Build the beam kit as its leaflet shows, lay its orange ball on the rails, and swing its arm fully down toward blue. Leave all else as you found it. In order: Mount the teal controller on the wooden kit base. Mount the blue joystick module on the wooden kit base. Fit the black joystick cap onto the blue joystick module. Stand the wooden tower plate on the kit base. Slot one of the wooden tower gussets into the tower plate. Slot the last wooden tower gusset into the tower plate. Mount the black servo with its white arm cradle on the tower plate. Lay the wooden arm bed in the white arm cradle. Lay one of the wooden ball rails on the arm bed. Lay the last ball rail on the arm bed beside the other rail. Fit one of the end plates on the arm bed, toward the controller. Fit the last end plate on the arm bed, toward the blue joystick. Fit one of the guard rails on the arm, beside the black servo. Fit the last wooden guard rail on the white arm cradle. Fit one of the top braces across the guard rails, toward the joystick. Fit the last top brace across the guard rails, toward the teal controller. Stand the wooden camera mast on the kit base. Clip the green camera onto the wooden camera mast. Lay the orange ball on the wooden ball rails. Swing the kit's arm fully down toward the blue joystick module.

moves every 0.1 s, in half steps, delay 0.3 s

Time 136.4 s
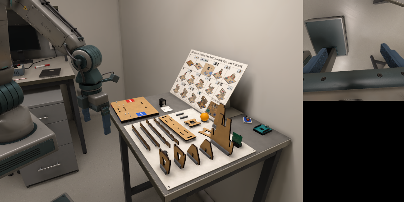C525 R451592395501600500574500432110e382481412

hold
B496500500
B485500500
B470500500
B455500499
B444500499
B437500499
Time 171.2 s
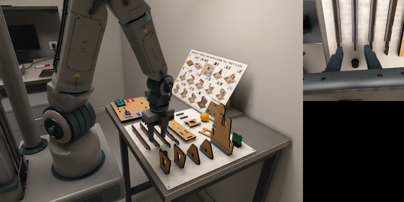C525 R505615405497600506586500552043e470483368

R513516479494500499500
R504518493
hold
hold
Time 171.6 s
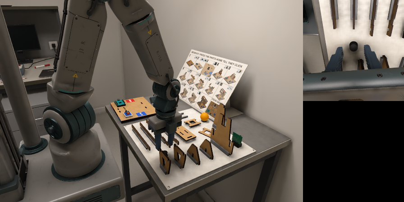C525 R509617396499600501585500553043e472484367

hold
R500508500500500498489
R502518500
R500524500
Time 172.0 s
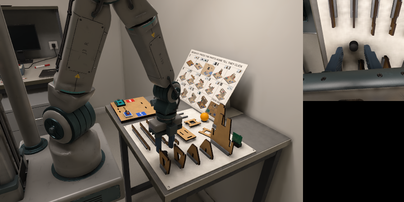C525 R509618396500600501585500553043e474485367

R500524500
R500518498
R500514498
hold
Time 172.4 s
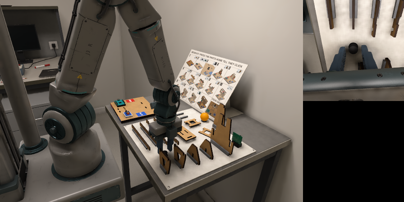C525 R510622396500600501585499553032e478486368

hold
hold
R500500500498498500468
R500500500
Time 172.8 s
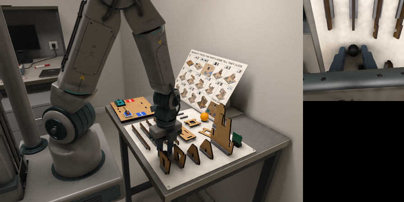C525 R510624396500600501585499553032e480487368

R500500500500500500500
hold
hold
hold
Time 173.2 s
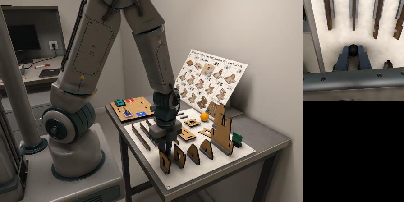C525 R510624396501600500584499554018e480487369

R500496502
R500484500
R498468501
R490450514500502500500
R480442534500504500500
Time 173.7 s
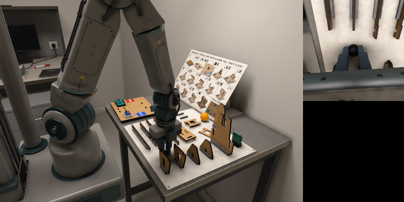C525 R510623396500600500584499554018e479487368

R465452562500504500500
R451472585500506500500
R444488598
R441492601501506502500
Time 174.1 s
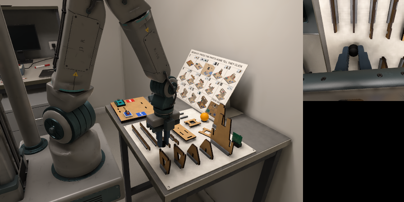C525 R506613403501600500586499552018e466482371

R441492599501506502500
R441492601502506500500
R441492601502504500500
R441492601502506500500
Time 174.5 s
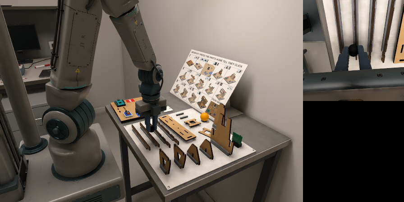C525 R494610422501600500588499548018e464481379

R443492600
R444492598500506502500
R447492592
R451494585502506500500e522518546
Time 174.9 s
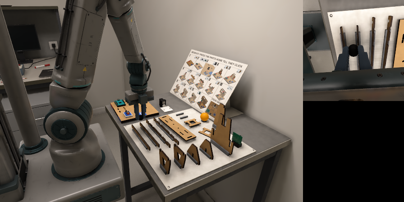C525 R484609440501600501589499545018e465482386

R456494574
R462496563502504500500
R472504549
R482516533500502500500
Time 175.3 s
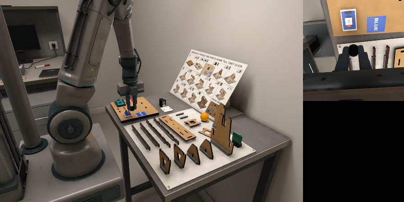C525 R472607460500600501591499542018e470486398

R490520516
R497520505
R500512500
hold
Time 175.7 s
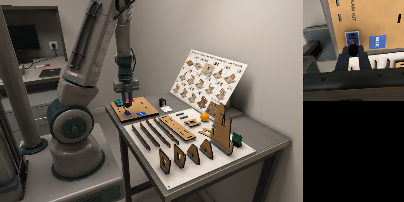C525 R468610467500600501591499541018e472489405

hold
hold
R500502500
R498506500
R499508498
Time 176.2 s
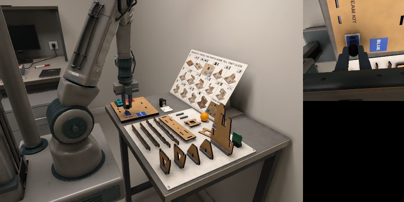C525 R468611467500600501591499541018e473489406

R500510498
R500510498
R500510500
R500510500
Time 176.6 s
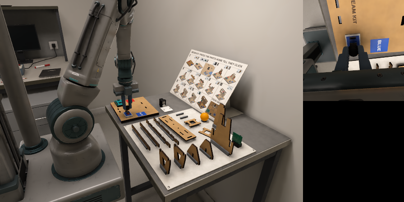C525 R468613467500600501591499541018e474490407

R500510500
R500512500
R500510500
R500510498
